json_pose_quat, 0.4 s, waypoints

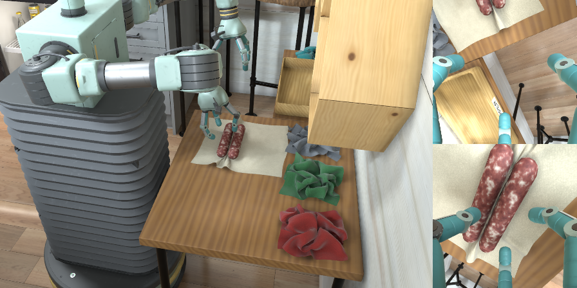R 412 72 55, 26 0 -96, -96 9 -26, 66, tips 0 -41 147, 35 20 146, -35 20 147. L 423 276 183, 21 -17 -96, -97 -11 -19, 110, tips 0 65 147, 54 -31 147, -54 -31 147. Base. Camera 618 -999 846, -16 77 -62, 98 20 0
{"right": {"position": [0.412, 0.072, 0.055], "rotation": [0.097, -0.669, 0.731, -0.090], "gripper": 0.066, "thumb": [0.000, -0.041, 0.147], "index": [0.035, 0.020, 0.146], "middle": [-0.035, 0.020, 0.147]}, "left": {"position": [0.423, 0.276, 0.183], "rotation": [0.009, -0.734, 0.666, -0.134], "gripper": 0.110, "thumb": [0.000, 0.065, 0.147], "index": [0.054, -0.031, 0.147], "middle": [-0.054, -0.031, 0.147]}, "base": [0.000, 0.000, 0.000]}

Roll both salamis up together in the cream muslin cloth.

{"right": {"position": [0.396, 0.047, 0.062], "rotation": [0.077, -0.589, 0.803, -0.057], "gripper": 0.056, "thumb": [0.000, -0.037, 0.147], "index": [0.032, 0.019, 0.146], "middle": [-0.030, 0.017, 0.147]}, "left": {"position": [0.409, 0.255, 0.156], "rotation": [0.006, -0.729, 0.676, -0.104], "gripper": 0.099, "thumb": [0.000, 0.056, 0.147], "index": [0.048, -0.027, 0.147], "middle": [-0.049, -0.029, 0.147]}}
